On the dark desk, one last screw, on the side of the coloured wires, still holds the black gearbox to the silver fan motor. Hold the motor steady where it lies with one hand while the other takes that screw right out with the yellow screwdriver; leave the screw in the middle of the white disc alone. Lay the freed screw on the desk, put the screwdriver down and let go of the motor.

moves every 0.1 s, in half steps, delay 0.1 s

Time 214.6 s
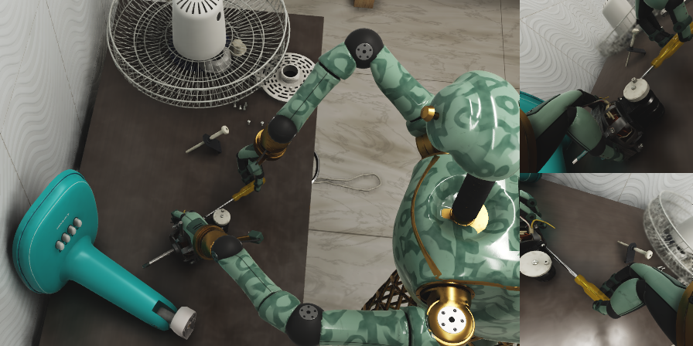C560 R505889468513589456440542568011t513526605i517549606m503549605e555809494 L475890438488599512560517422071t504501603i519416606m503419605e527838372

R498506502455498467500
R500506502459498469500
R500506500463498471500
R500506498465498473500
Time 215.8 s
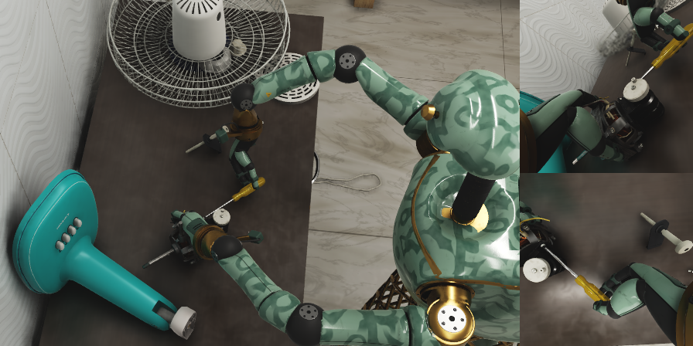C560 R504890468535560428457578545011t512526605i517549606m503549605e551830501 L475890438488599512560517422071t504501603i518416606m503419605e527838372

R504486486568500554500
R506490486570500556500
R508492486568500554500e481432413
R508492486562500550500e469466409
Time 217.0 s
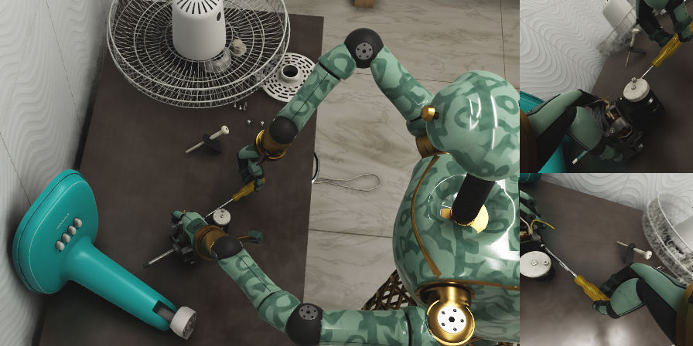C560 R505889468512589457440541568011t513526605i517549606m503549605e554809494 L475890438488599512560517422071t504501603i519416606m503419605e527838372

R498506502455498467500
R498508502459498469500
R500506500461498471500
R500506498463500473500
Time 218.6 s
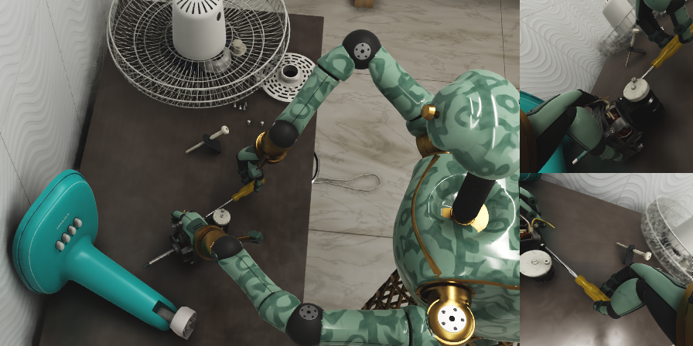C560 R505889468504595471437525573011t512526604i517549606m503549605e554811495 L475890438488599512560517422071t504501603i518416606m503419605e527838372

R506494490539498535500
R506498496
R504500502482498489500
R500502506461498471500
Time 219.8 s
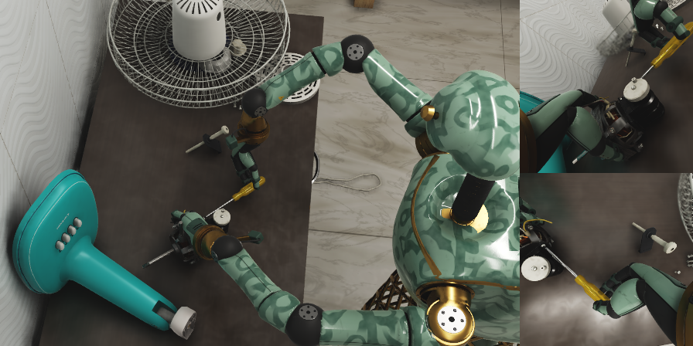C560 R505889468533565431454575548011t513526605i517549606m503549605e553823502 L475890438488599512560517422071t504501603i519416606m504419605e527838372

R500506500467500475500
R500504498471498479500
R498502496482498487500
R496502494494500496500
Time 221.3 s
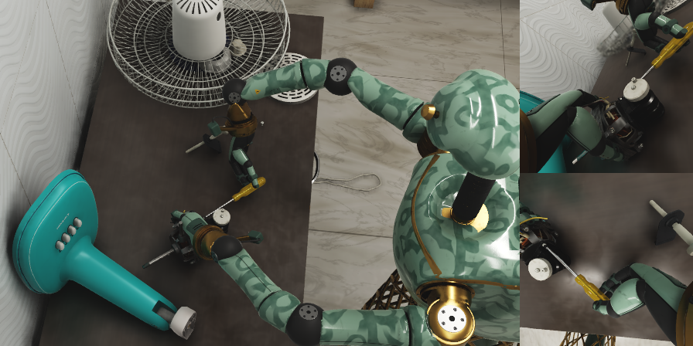C560 R505890468543538418470592526011t513526605i518549606m503549605e547835497 L475890438488599512560517422071t504501603i519416606m503419605e527838372

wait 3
R498500496
R496500494506502504500
R496496494523502517500
R500490494543502531500
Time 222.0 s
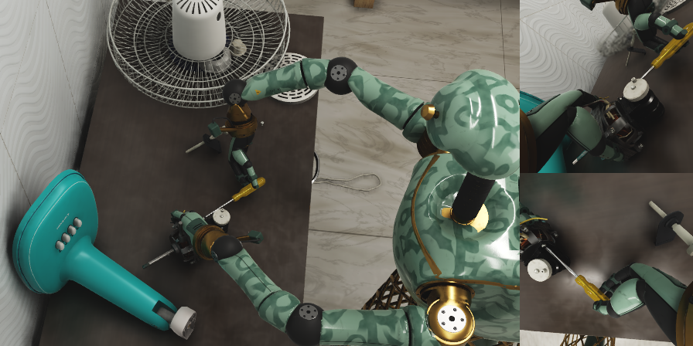C560 R504890468542542419468590530011t512526605i518549606m503549605e547835498 L475890438488599512560517422071t504501603i518416606m503419605e527838372

R502488492559502544500
R502488490564500552500
R504488486566500554500
R506488486568500554500
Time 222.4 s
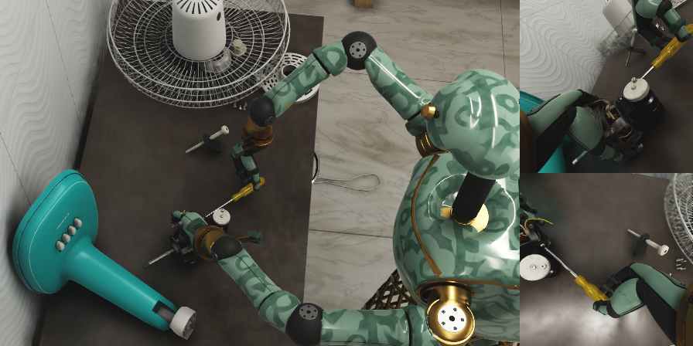C560 R504890468521582447444554562011t512526605i518549606m503549606e554819500 L475890438488599512560517422071t504501603i518416606m503419605e527838372

R508490486566500552500t505518494i499488495m500497498e483430399
R508494486562500550500e473468401
R506494490539498535500e478492437
R506496496510498512500e495498482
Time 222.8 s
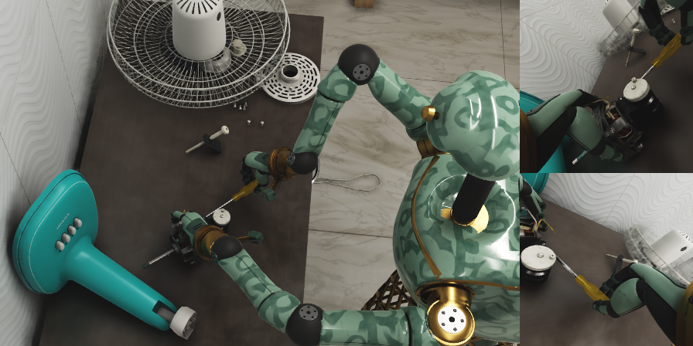C560 R505889467487599492434497575011t513526605i517549606m503549605e551804481 L475890438488599512560517422071t504501604i518415606m503419605e527838372

R504500504482500487500
R500502508461500471500
R496502508451498464500
R494502506449498462500
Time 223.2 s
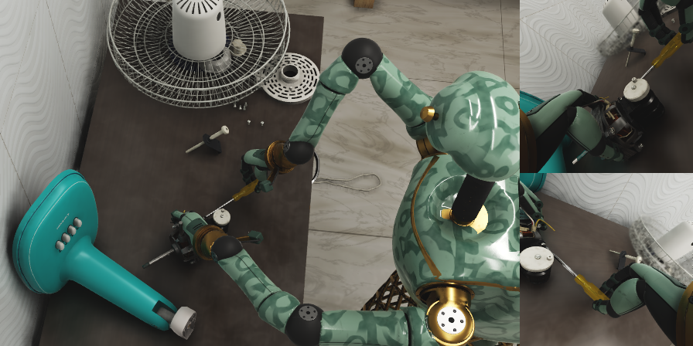C560 R505889468499597475436519574011t514526605i518549606m503549605e553803484 L475890438488599512560517422071t504501604i519416606m503419605e527838372

R496504504449498464500t502517494
R498506502453498466500
R500506502457498467500
R500506500459498469500
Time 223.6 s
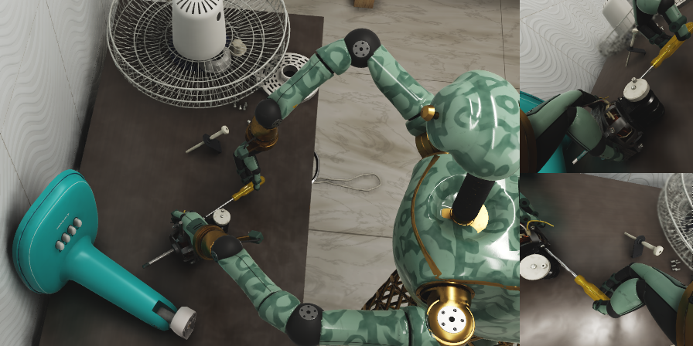C560 R505889468523578442446560559010t513526605i518549606m503549605e555814498 L475890438488599512560517422071t504501603i519416606m503419605e527838372

R500506500461498471500
R500506500463498473500
R500506500467498475500
R500504498471500479500
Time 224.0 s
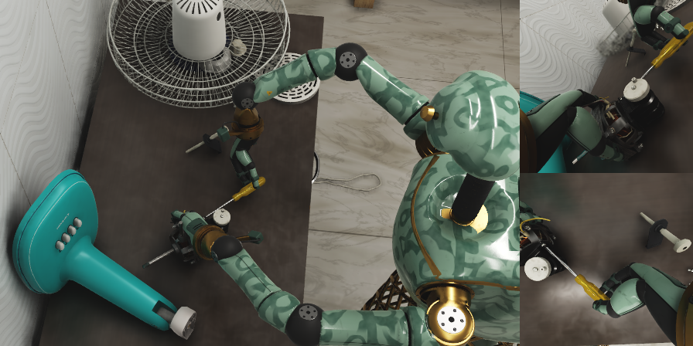C560 R505890468539551423462585537010t513526605i518549606m503549605e551828501 L475890438488599512560517422071t504501603i519416606m503419605e527838372

R498502496480500487500
R496500494496500498500e488520488
R496496494522500515500e510482510
R498492494543502529500
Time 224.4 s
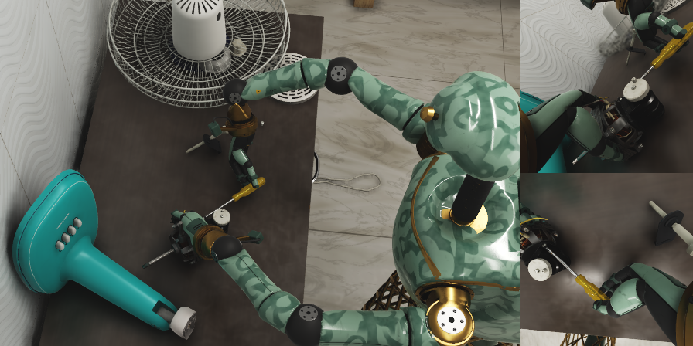C560 R505890468542541419468590529010t512526605i517549606m503550605e548835498 L475890438487599512560517422071t503501603i518416606m503419605e527838372

R500488492557502544500
R502488488564502550500
R504488486568502554500
R506488486570500556500
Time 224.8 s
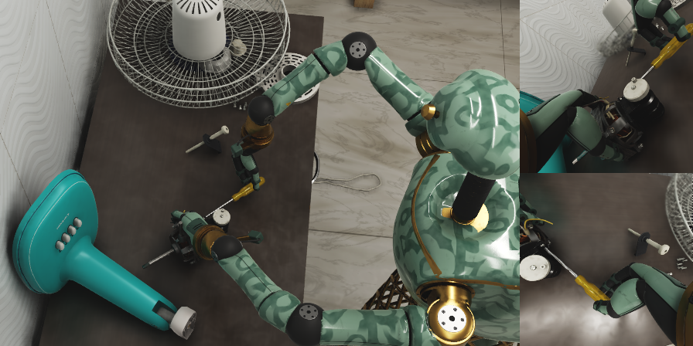C560 R505890468522582446445556562011t512526605i517549606m503550605e554820501 L475890438488599512560517422071t504501603i518416606m503419605e527838372

R508490486568498554500
R508494486564500550500
R506496490539498535500
R506496496510498512500
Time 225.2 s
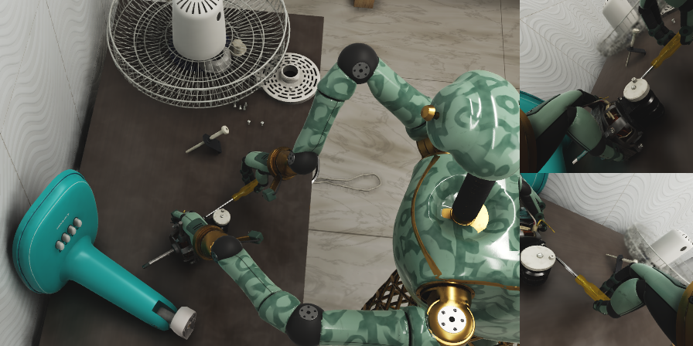C560 R505889468487599492435497576011t512526605i517549606m503550605e551805482 L475890438488599512560517422071t504501604i518415606m503419605e527838372

R504500504482500487500
R500502506461498471500
R498502506451498464500e522522571
R496502506449498462500
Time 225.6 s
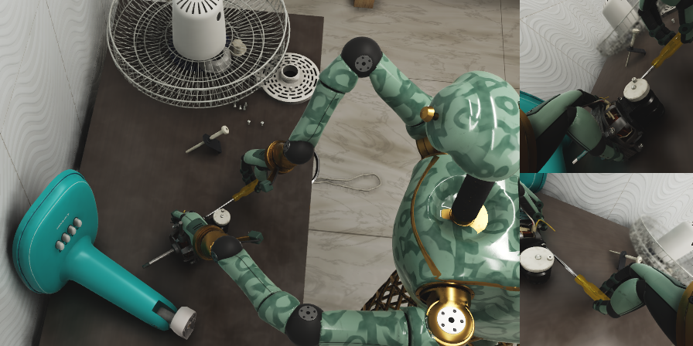C560 R505889468499597475435519574011t513526605i518549606m503550605e553804485 L475890438488599512560517422071t504501604i519416606m504419605e527838372

R496504504451498464500
R498504504453498466500
R498506502455498467500
R498506502459498469500
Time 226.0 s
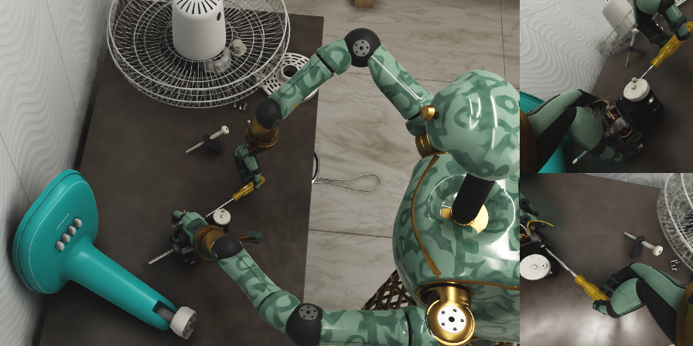C560 R505889468523578442446560559011t513526605i518549606m503550605e555815499 L475890438488599512560517422071t504501603i519416606m503419605e527838372

R500506500461498471500
R500506500463498473500
R500506500467498475500
R500504498471500479500
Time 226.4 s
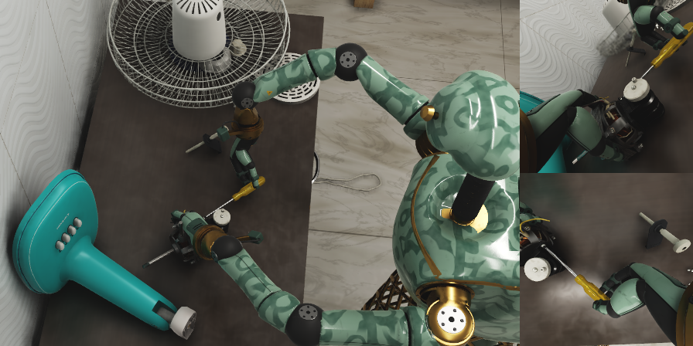C560 R505890468539551423462585537010t513526605i518549606m503550605e551828501 L475890438488599512560517422071t504501603i519416606m503419605e527838372

R498502496482500487500
R496500494496500498500
R496496492520500515500e508480508
R498492492543502531500e527448525
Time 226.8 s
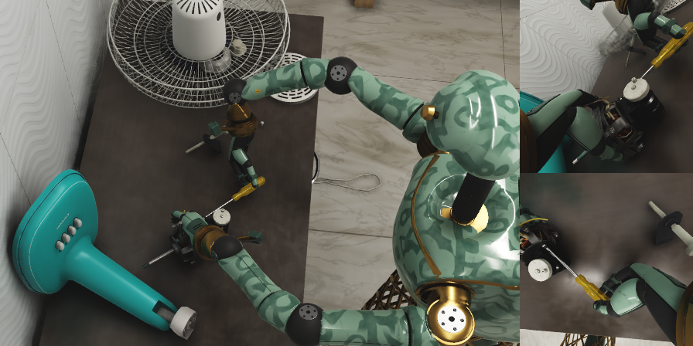C560 R505890468542541419468590529010t512526605i517549606m503550605e547835498 L475890438488599512560517422071t504501603i518416606m503419605e527838372

R500488492557502544500
R502488490564502550500
R504488486568502554500
R507488484570500556500
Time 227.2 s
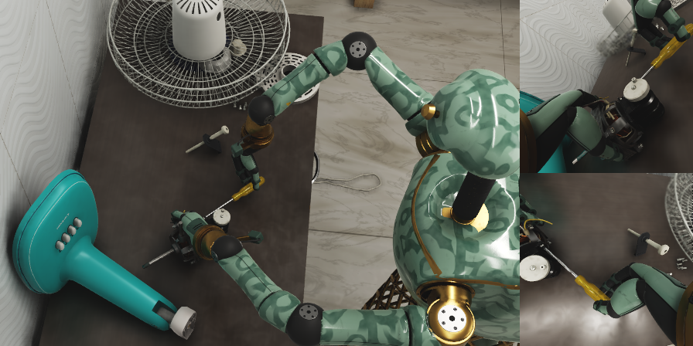C560 R504890468521582446445555562010t512527604i517549606m503550605e554820501 L475890438488599512560517422071t503501603i518416606m503419605e527838372

R508490486568500554500
R508494486562498550500e469466407
R506496490539498533500
R506496496
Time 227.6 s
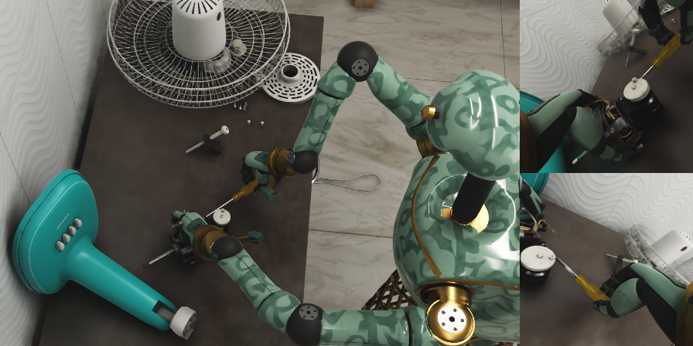C560 R505889468487599491434498575011t512526605i517549606m503550605e551805484 L475890438488599512560517422071t504501604i519416606m503419605e527838372

R504500504482500489500
R500502506461498471500
R496502506451498462500t501517494m501496499
R496502506449498462500e516542567
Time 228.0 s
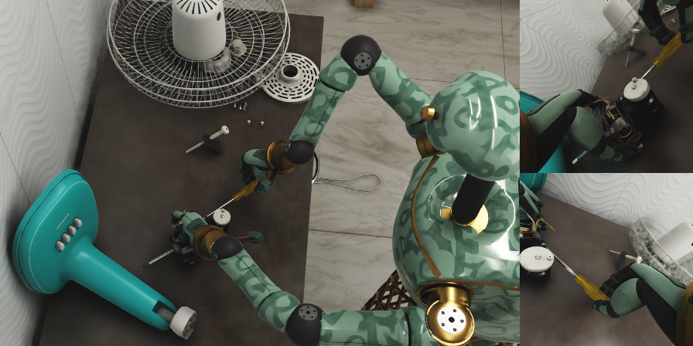C560 R505889468499597475435518574011t513526605i518549606m503550605e552805487 L475890438488599512560517422071t504501603i519416606m504419605e527838372

R496502504449498464500
R498504504453498466500
R498506502457498467500
R498506500459498469500
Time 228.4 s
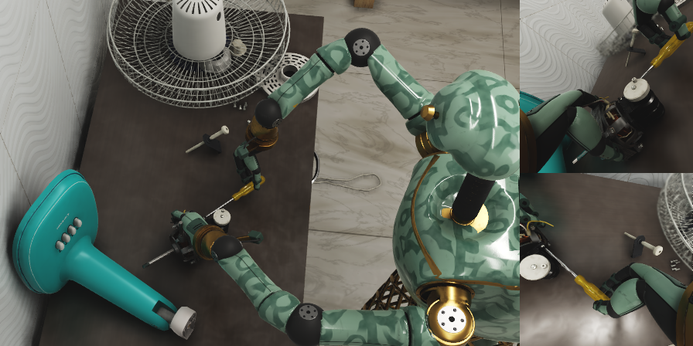C560 R505889468523578442446560559010t513526605i518549606m503550605e555816500 L475890438488599512560517422071t503501603i519416606m504419605e527838372

R500506500461498471500
R500506500463498473500
R500506500467498477500
R500504498471500479500
